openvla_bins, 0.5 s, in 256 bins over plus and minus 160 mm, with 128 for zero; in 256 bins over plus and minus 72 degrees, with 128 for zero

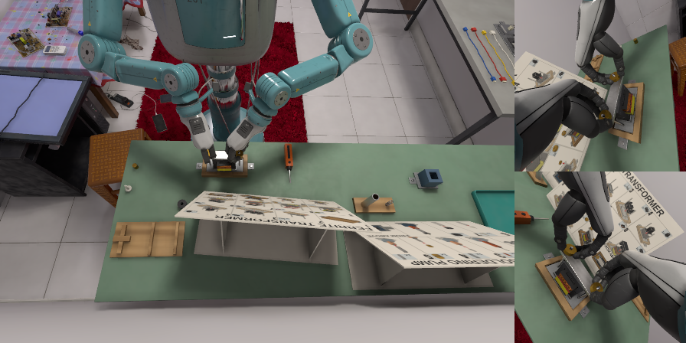R -150 -59 748, -6 42 91, 34 86 -38, 14, tips 13 32 124, 24 61 124, 5 62 124. L -53 -57 753, -5 42 91, 69 -64 33, 15, tips 18 -32 124, 25 -62 125, 6 -61 124. Base. Camera 1558, 6 -42 -90

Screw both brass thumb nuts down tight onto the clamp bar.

128 128 128 128 131 135 0 128 128 128 128 128 128 128 128 128 127 128 128 127 131 135 0 128 128 128 128 128 128 128 128 128 128 128 128
